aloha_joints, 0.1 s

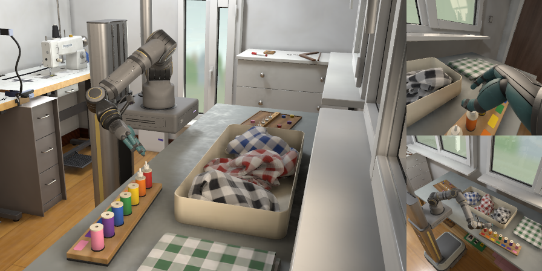R joints 58 59 -47 81 110 72 -66, 237 -539 155, 64 17 -75, 40 -91 14, 16, tips 13 20 104, 13 60 106, 5 37 62. Torso joints 553. Base. Camera 723 -1545 580, -28 91 -32, 95 30 2
[1.019, 1.034, -0.818, 1.416, 1.928, 1.257, -1.147, 0.20, 0.013, 0.020, 0.104, 0.013, 0.060, 0.106, 0.005, 0.037, 0.062, 0.553, 0.000, 0.000, 0.000]

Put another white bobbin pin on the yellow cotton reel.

[0.910, 1.004, -0.917, 1.450, 1.854, 1.240, -1.249, 0.20, 0.013, 0.020, 0.104, 0.012, 0.060, 0.105, 0.005, 0.037, 0.062, 0.553, 0.000, 0.000, 0.000]
